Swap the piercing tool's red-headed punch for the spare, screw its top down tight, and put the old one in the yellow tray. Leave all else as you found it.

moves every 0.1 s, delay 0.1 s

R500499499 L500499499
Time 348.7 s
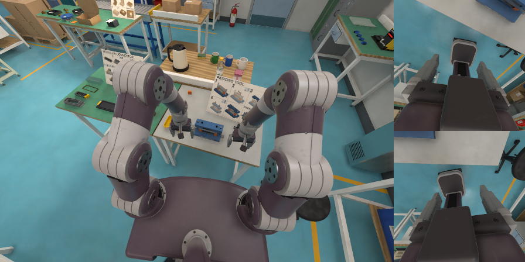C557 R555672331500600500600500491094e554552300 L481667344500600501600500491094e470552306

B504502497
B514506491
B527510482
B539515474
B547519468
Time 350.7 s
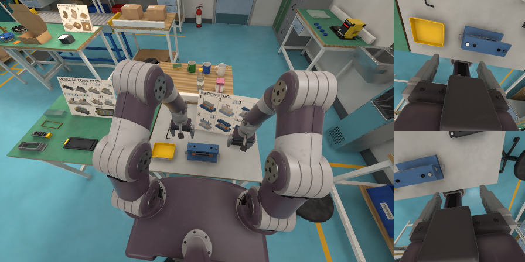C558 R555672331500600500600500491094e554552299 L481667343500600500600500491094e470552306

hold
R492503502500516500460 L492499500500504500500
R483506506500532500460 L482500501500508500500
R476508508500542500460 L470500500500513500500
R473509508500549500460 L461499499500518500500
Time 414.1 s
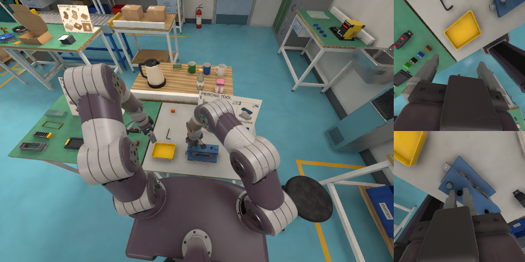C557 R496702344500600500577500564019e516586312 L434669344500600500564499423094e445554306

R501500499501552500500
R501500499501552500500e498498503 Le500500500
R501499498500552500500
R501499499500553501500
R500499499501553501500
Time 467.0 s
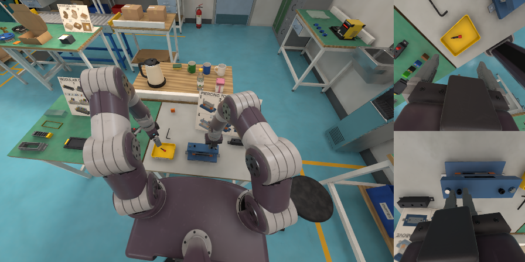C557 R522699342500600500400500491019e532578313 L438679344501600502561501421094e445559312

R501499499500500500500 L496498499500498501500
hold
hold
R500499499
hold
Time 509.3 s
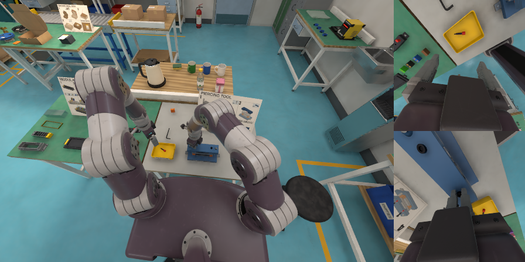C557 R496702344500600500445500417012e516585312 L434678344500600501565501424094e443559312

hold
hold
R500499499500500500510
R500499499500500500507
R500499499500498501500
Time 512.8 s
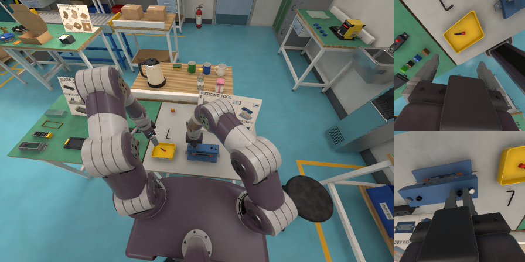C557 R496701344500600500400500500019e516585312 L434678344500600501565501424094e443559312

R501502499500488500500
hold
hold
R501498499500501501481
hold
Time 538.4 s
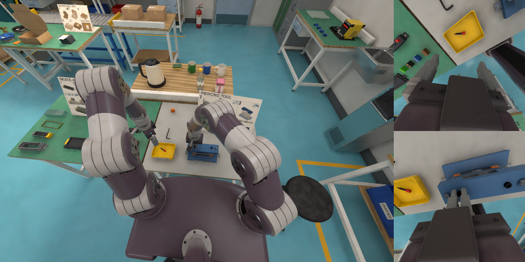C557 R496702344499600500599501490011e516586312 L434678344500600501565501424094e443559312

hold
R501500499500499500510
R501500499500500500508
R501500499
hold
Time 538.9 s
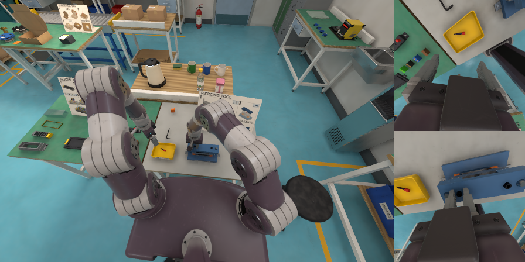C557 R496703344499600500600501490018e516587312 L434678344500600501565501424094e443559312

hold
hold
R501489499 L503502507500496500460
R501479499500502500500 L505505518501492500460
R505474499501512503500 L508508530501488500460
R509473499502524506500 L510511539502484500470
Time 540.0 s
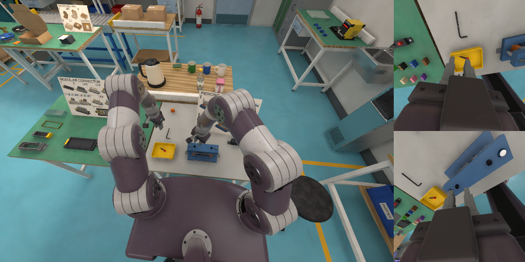C557 R501687344484599505575515436024e526572307 L440687372500600503590501456024e447575327

R513489497495535512500 L511517542503482499500
R513490497494535512500 L509524534502485499500
R513490497493535513500 L506531525502489499500
R513489497491534513500 L504536514502494500500
R513489497490533514500 L502539505
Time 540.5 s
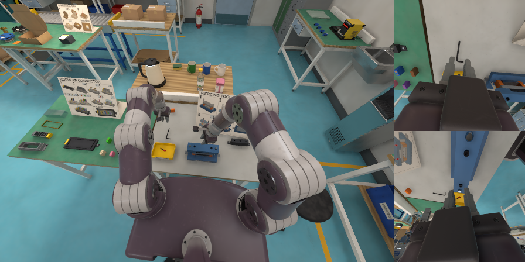C557 R508682343467594512513517402024e537568302 L444699392501600506599500484024e449596337

R512489497489533514500 L501539501502499500500
R512489498488532515500 L500538500
R512489498487531515500 L500531499
R513489498486531515500 L500523499
R512489498484530516500 L500512499
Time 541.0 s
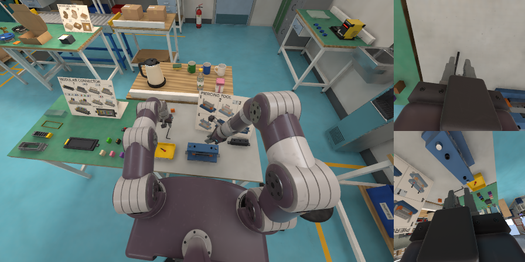C557 R515675343451585517451489413024e547565300 L445720394501600506599500487024e450616339

R512489497483529517500
R512489497483529517500
R512489498482528517500
R512489498482525516500
R510490498483521515500
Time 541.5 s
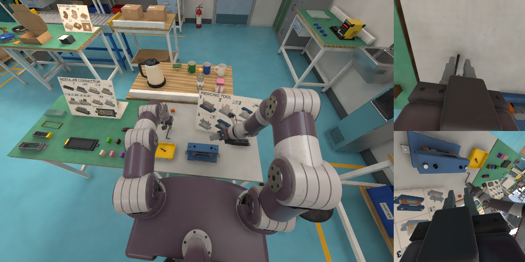C557 R522669342436574523424447462024e556564301 L445723394501600507599500487024e449619339

R506494498490512509500
R502498499497504503500
hold
hold
hold
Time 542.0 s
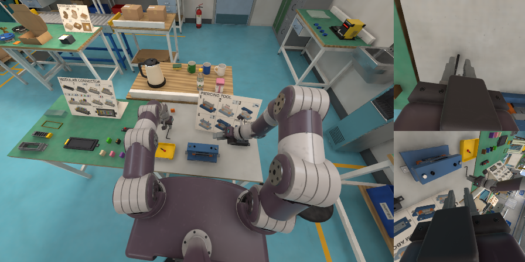C557 R525667342431568524428432488024e561564302 L445723394501600507599500487024e449619338

hold
hold
L499505498
L497511497
L498512497
L499510499500500500500
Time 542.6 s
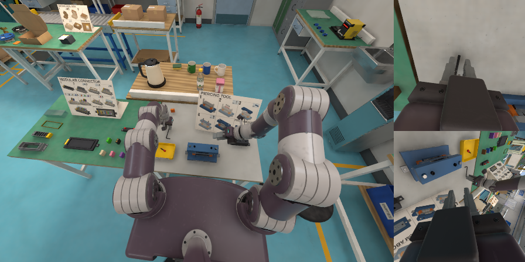C557 R525667342431568524428432487024e561564302 L444726394501600507599500487024e449622338

L500506499
hold
hold
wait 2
L500501499
L500502499
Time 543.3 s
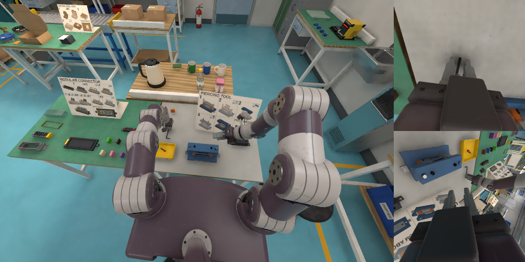C557 R525667342431568524428432487024e561564302 L444729394501600507599500487024e449625338

L500502499
L500501499
L500501499
L500499499
hold
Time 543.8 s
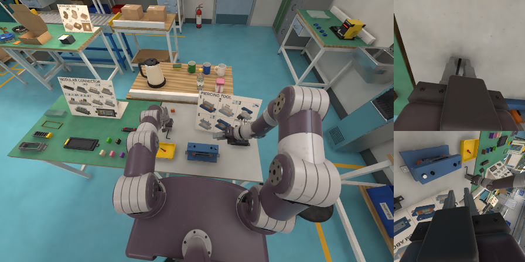C557 R525667342431568524428432487024e561564302 L444730394501600507599500487024e449627338

hold
hold
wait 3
L501500499500500500476
hold
hold
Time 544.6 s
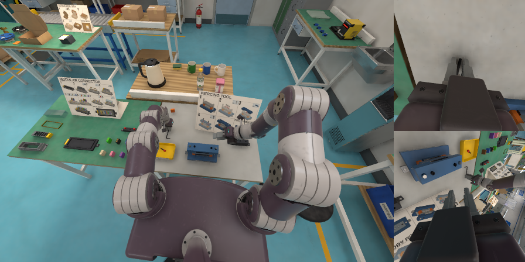C557 R525667342431568524428432487024e561564302 L444730394501600507599500487006e449627338

L500500499
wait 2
L500489499
L500476499
L500461499
L500451498
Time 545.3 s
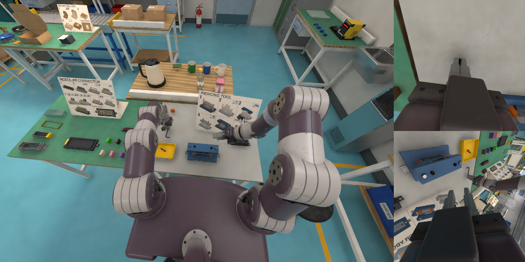C557 R525667342431568524428432487024e561564301 L444723394501600507599500487006e449621338

L500446498
L502446497499497499500
L508449491498488496500
L516454484498477492500
L523466478497468489500
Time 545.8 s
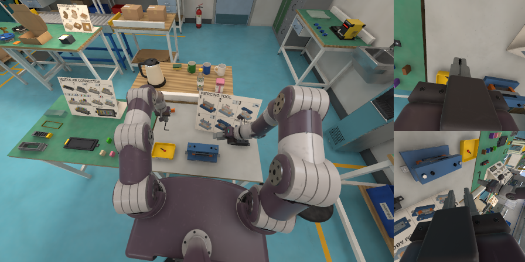C557 R525667342431568524428432487024e561564302 L446695392504600508600496500006e449595336

L527479473494461487500
L528488472492459486500
L529493472492459485500
L529495471490458486500
L528495471488459486500
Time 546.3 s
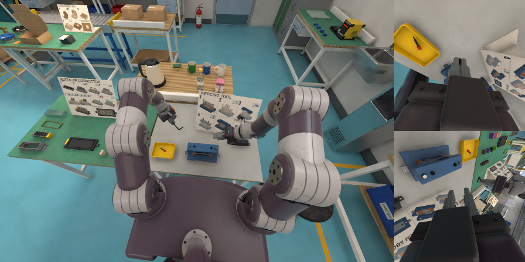C557 R525667342431568524428432487024e561564302 L461687378523597507570478568006e451579329

L529494472486460486500
L529494472485460486500
L529495472483461486500
R499500499 L529495472482462486500
R492502501 L528494472480462486500
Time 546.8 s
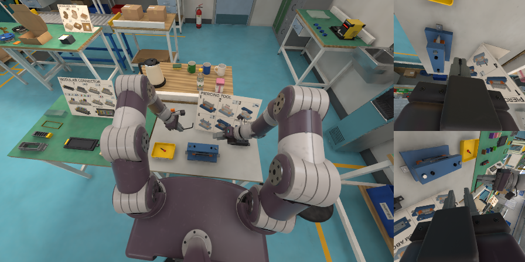C557 R524667342431568524428432487024e561564302 L477685363543590506498494600006e454573325

R484504502 L528494471478463486500
R480506502 L528494472477464486500
R478508503 L528494472476465486500
R477508503 L528494472474466486500
R477507503 L528494473473468486500
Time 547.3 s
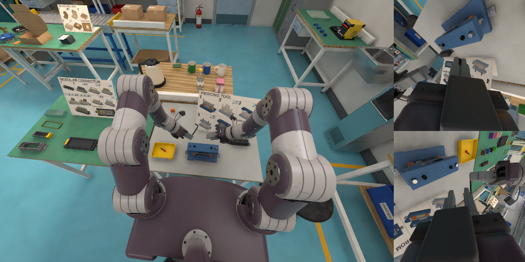C557 R515670344431568524428432487024e555566304 L493682348561579506440541569006e457571322

R479506503 L524495476476473488500
R482505503 L519496480480479491500
R490503501 L511497489488488494500
R497500499 L504498496
hold
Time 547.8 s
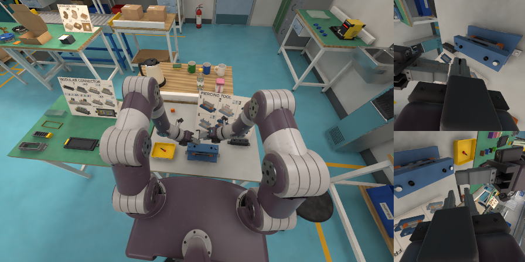C557 R506673346431568524428432487024e548570306 L503680339571570506431569524006e460572322

L500499499
hold
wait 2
R497503502
R493507504
R491508505
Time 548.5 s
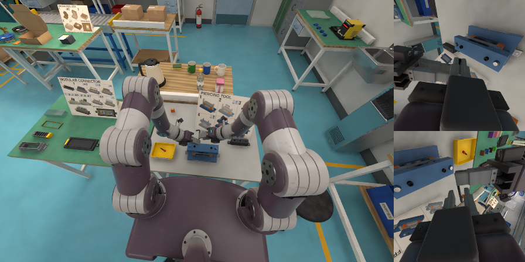C557 R504674347431568524428432487024e548570307 L503680339572570506431569524006e460573323

R492508506
R492508505
R493507503
R496504501
hold
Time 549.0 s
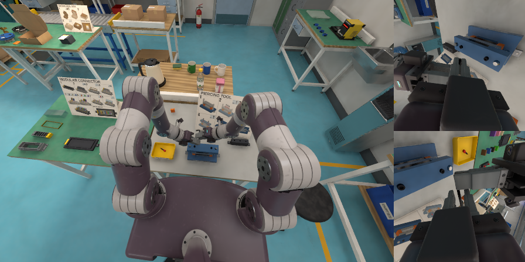C557 R500679349431568524428432487024e544575310 L503680339572570506431569524006e460573322

R500499499
hold
R500499499500500500476
hold
hold
hold
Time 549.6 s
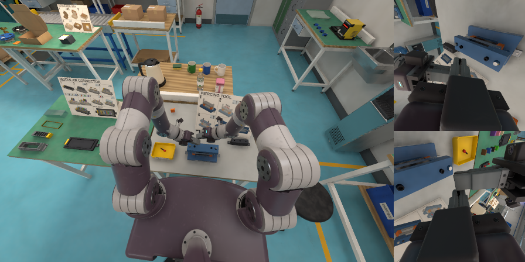C557 R500679350431568524428432488005e544576310 L503680339572570506431569524006e460573322

hold
hold
L500499499500500500518
hold
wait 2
L497496498
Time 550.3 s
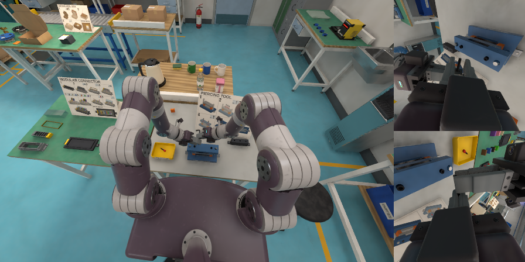C557 R500679350431568524428432487005e544576310 L503680339572569506431569524024e460573322

L492491498
L482486498
L471482499500500501500
R499500500506493496500 L463484500500500502500
R498502501515482488500 L458492502499500503500
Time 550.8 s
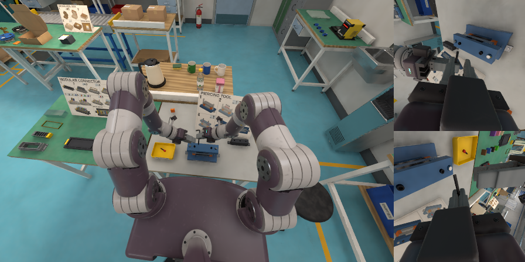C557 R500679350431568524428432485005e544576310 L492674339571570506431568524024e454567319

R496503502520474482500 L455498503499501504500
R496503502521470481500 L454500504500501505500
R496502502520469482500 L455501503500500505500
R497503501519468482500 L456501503499500505500
R497503501518467482500 L462501503499500504500
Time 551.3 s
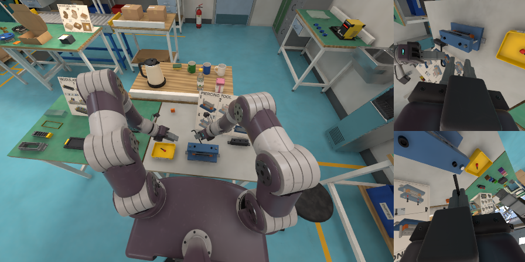C557 R498681351444580519436472428005e539574308 L468673341566575506426563524024e439564316

R496503502516466483500 L473501502499500503500
R496502502515466484500 L484500500
R497502502514465484500
R497502501512464485500 L500500499
R497502501511463486500
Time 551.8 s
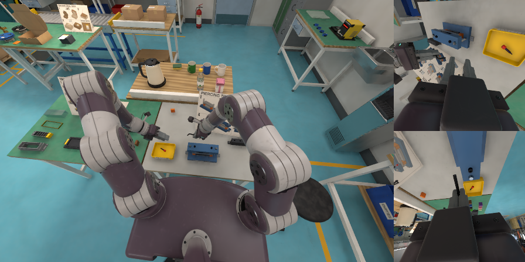C557 R495684352461591513494512401005e532573308 L457673342563577505424561523024e431565315

R497502501510463486500 L501499499
R496502502509463486500
R496502501507462486500
R497502501505461487500
R497503501504461488500
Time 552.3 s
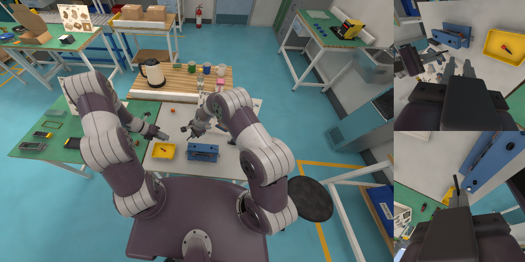C557 R493685353479597507565520427005e525574311 L457673342563578505424560523024e432565315

R497503501503461488500
R497504501501461489500
R497507501499462489500
R498511501499469492500
R499515500499482496500
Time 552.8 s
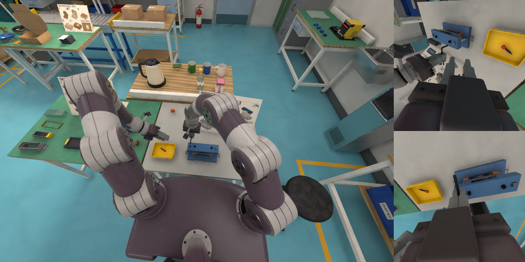C557 R491689354497600501600503492005e518580313 L457673342563578505424560523024e432565315

R500513499500493498500
R501506498
R501501498
hold
hold
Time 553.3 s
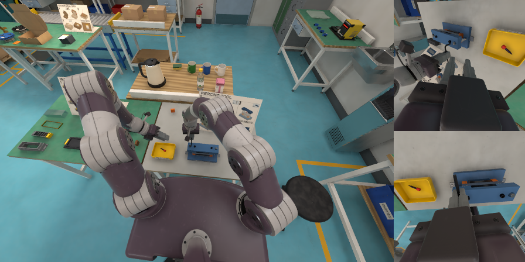C557 R491693354500600500600500503005e515585314 L457673342563577505424561523024e432565315

hold
R501499499500499500500
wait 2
R506499498500505500500
R512500497501509500500
R515500497501511499500
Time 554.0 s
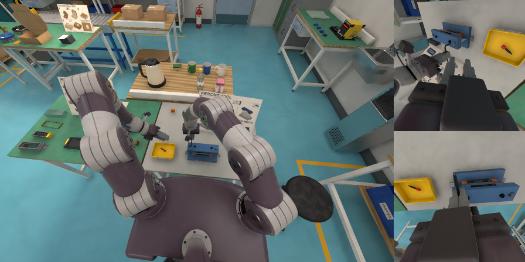C557 R492693354500600500600500500005e516585314 L457673342563577505424561523024e432565315

R514500497501511499500
R510502497501507500500
R505503498500503500500
R502501500
hold
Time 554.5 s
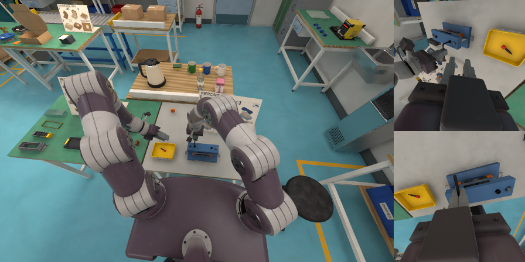C557 R497695354501600501599499485005e518584314 L457673342563577505424561523024e431565315

R501499499
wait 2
R501500499
R502501499
R502501499501501499500
R501501499
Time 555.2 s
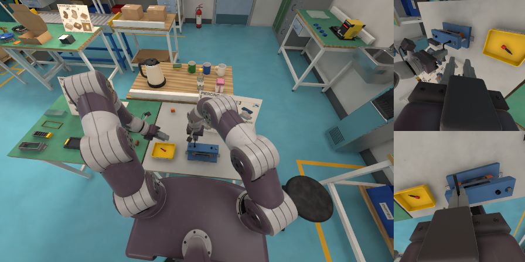C557 R497695354501600501599499485005e518584315 L457673342563577505424561523024e432565315

R501501499500500500500
R501501499
R501501499
R501502499
hold
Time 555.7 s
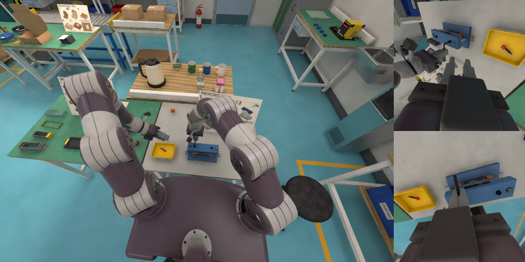C557 R497696354502600501599498484005e518585315 L457673342563577505424561523024e432565315

hold
hold
R501500499
R501501499
hold
R502500499501501500500
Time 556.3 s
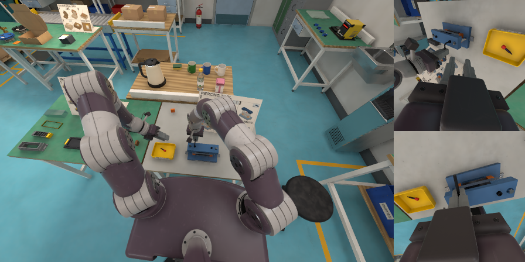C557 R497697354502600501599498485005e518586315 L457673342563577505424561523024e432565315

R504500498501507500500
R506500498500513500500
R507500497500516500500
R507500497500518500500
R507500496501518499500
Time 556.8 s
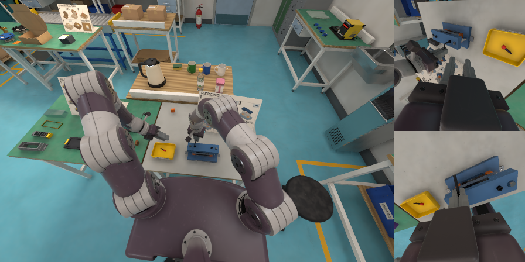C557 R499697353501600501594499465005e519585315 L457673342563577505424561523024e432565315

R507500496501517499500
R507500495500517500500
R507500494500518500500
R507500493500518500500
R507500493500518499500
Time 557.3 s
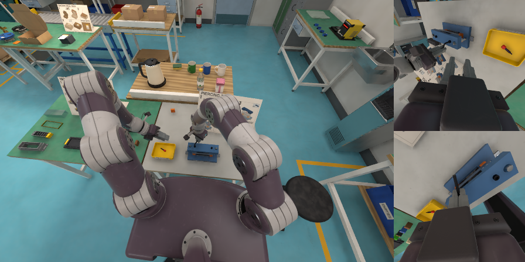C557 R502697352502600501578499437005e520584315 L457673342563577505424561523024e432565315

R507500492500518499500
R507500491500518500500
R507500490499519500500
R507500489499519499500
R506500488499519500500
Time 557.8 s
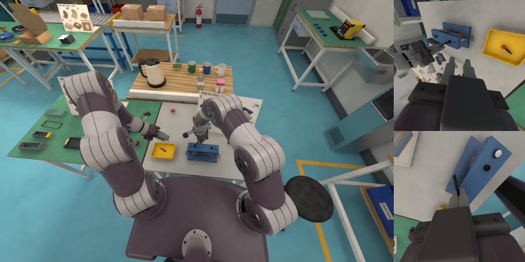C558 R505697349502600501554500416005e522582314 L457673341563577505424561523024e432565314

R506500487499519500500
R505500486498519500500
R505500486498519500500
R504500485498519500500
R503500484498519500500
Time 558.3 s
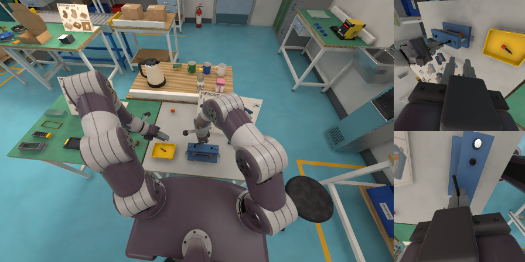C558 R506697346501600501524501403005e522580312 L457673341563577505424561523024e432564313

R502500483498519500500
R501500483497519500500
R500500482497519500500
R499500482498519500500
R498500481498519500500
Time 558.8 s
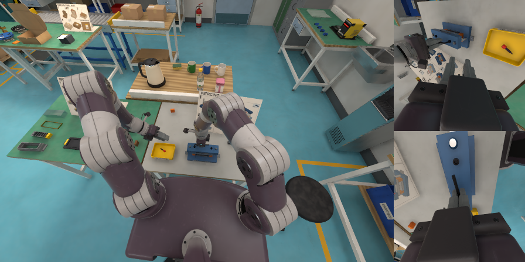C558 R505697342501600501491501400006e521579310 L457673340563578505424561523024e431564313

R497500481497518500500
R497500483497512500500
hold
hold
hold
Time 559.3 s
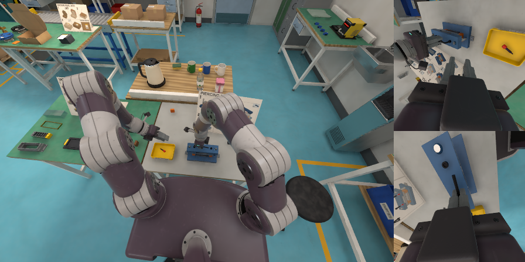C558 R505697339501600501473501404006e520578308 L456673340563578505424560523024e430564312

R499500490497500500500
R500500492497497500500
R500500495498495500500
R501500497498494500500
R501501499499493500500
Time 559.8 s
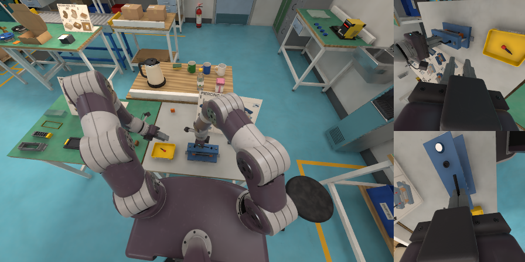C558 R506697341501600499478500402005e521579310 L457673341563577505424561523024e431564314

R502501501499493500500
hold
R501500500
hold
hold
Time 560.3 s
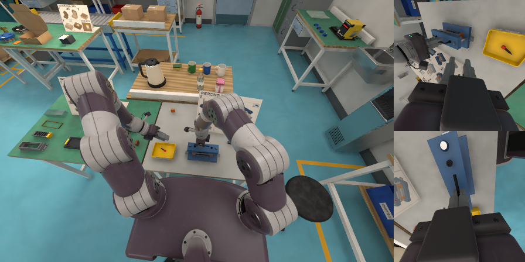C557 R506697342501600498485498401005e522580312 L457673342563577505424561523024e432565315

R501499499
R501496499
R501494499
R501494499
hold
hold
